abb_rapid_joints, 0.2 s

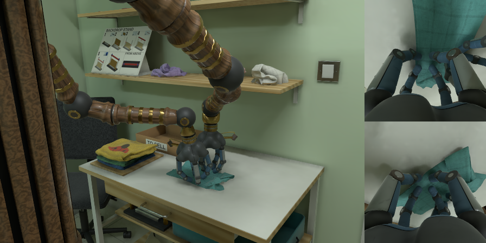R joints 9 57 -95 48 69 -68 -135, 727 -21 19, -6 0 -100, -100 0 6, 32, tips 0 -26 177, 25 0 177, 0 25 177, -26 0 177. L joints 27 32 -86 83 22 -79 -77, 620 -21 21, 21 -1 -98, 69 71 14, 35, tips 0 27 178, 26 0 177, 0 -28 177, -28 0 177. Torso joints 522. Base. Camera -357 -725 617, 76 59 -28, 61 -79 -4
T_ROB_R: MoveAbsJ [8.6,56.9,-94.9,47.6,69.5,-67.6,-135.2], vmax, fine, tool0;
T_ROB_R: g_MoveTo 31.8;
T_ROB_R: Set_thumb [0.0,-26.0,177.4];
T_ROB_R: Set_index [25.5,0.1,176.8];
T_ROB_R: Set_middle [-0.3,25.4,177.0];
T_ROB_R: Set_ring [-26.3,-0.2,176.6];
T_ROB_L: MoveAbsJ [26.5,32.3,-86.3,83.2,22.3,-79.2,-77.2], vmax, fine, tool0;
T_ROB_L: g_MoveTo 35.5;
T_ROB_L: Set_thumb [0.0,27.3,178.0];
T_ROB_L: Set_index [26.1,0.1,177.3];
T_ROB_L: Set_middle [-0.1,-27.8,177.4];
T_ROB_L: Set_ring [-27.7,-0.1,177.4];
Set_torso [521.9];
Set_base [0.0,0.0,0.0];

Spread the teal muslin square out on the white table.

T_ROB_R: MoveAbsJ [8.6,56.8,-94.9,47.6,69.4,-67.5,-135.2], vmax, fine, tool0;
T_ROB_R: g_MoveTo 5.6;
T_ROB_R: Set_thumb [0.0,-15.4,171.8];
T_ROB_R: Set_index [9.8,0.1,168.7];
T_ROB_R: Set_middle [-0.3,9.6,168.9];
T_ROB_R: Set_ring [-10.5,-0.2,169.4];
T_ROB_L: MoveAbsJ [26.5,32.2,-86.3,83.0,22.1,-79.0,-77.1], vmax, fine, tool0;
T_ROB_L: g_MoveTo 29.0;
T_ROB_L: Set_thumb [0.0,22.7,176.2];
T_ROB_L: Set_index [21.0,0.2,175.0];
T_ROB_L: Set_middle [-0.1,-22.1,175.1];
T_ROB_L: Set_ring [-21.2,-0.1,175.2];
